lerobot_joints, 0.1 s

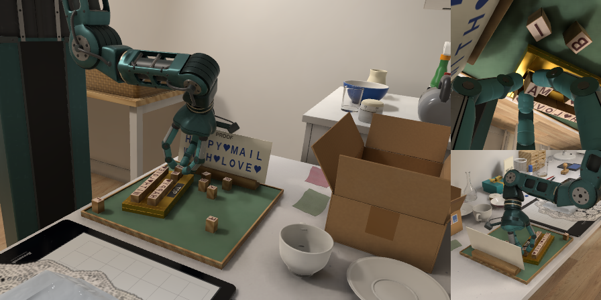R joints -15 7 86 38 -108 94, 329 122 52, -21 -13 -97, 40 -92 4, 15, tips 0 -12 150, 15 9 152, -15 9 152. Torso joints 753. Base. Camera 923 -443 399, -60 72 -35, 75 65 8
{"j1.pos": -15.0, "j2.pos": 6.7, "j3.pos": 85.7, "j4.pos": 37.7, "j5.pos": -107.9, "j6.pos": 94.1, "grip.pos": 10, "thumb_x.pos": 0.0, "thumb_y.pos": -12.5, "thumb_z.pos": 149.8, "index_x.pos": 15.4, "index_y.pos": 8.9, "index_z.pos": 152.1, "middle_x.pos": -15.0, "middle_y.pos": 8.7, "middle_z.pos": 151.9, "t1.pos": 752.8, "forward.pos": 0.0, "left.pos": 0.0, "turn_left.pos": 0.0}

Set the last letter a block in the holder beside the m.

{"j1.pos": -15.0, "j2.pos": 6.8, "j3.pos": 85.6, "j4.pos": 37.6, "j5.pos": -107.3, "j6.pos": 93.6, "grip.pos": 0, "thumb_x.pos": 0.0, "thumb_y.pos": -12.5, "thumb_z.pos": 150.2, "index_x.pos": 8.4, "index_y.pos": 4.5, "index_z.pos": 149.0, "middle_x.pos": -8.0, "middle_y.pos": 5.2, "middle_z.pos": 148.8, "t1.pos": 752.8, "forward.pos": -0.2, "left.pos": 0.0, "turn_left.pos": 0.0}
